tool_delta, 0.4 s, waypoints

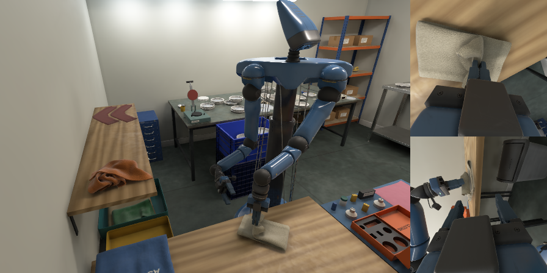R 125 861 987, 33 20 -92, -28 95 10, 75. L 223 824 776, -10 97 -23, -92 0 39, 6. Base. Camera 1676, -1 44 90, 100 2 0

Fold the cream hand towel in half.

R489510502506500512503 L500504500500503500510 B500500500
